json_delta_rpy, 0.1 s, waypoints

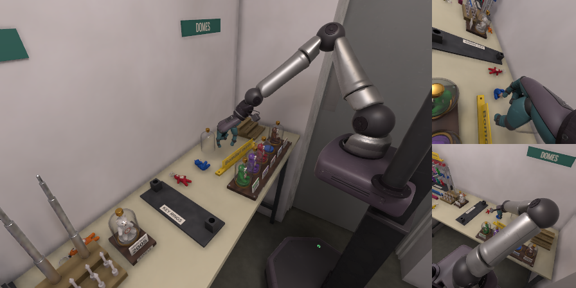R 508 229 996, 5 -1 -100, 48 88 1, 27, tips 15 18 125, 15 76 126, 6 44 75, -10 41 66, -22 39 59. Base. Camera -43 797 1499, 62 -57 -54, -68 -73 0

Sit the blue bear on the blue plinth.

{"arm": {"position": {"x": 31.8, "y": 22.3, "z": -23.7}, "rotation": {"roll": -1.9, "pitch": -3.4, "yaw": 7.9}, "thumb": {"thumb_x": 1.1, "thumb_y": -0.9, "thumb_z": 0.0}, "index": {"index_x": 0.0, "index_y": -3.8, "index_z": 0.0}, "middle": {"middle_x": 0.4, "middle_y": -0.3, "middle_z": 0.1}, "ring": {"ring_x": 0.0, "ring_y": 0.1, "ring_z": -0.3}, "little": {"little_x": 0.5, "little_y": 0.5, "little_z": -0.3}}, "base": {"forward": -0.1, "left": 0.3, "turn_left": 0.0}}
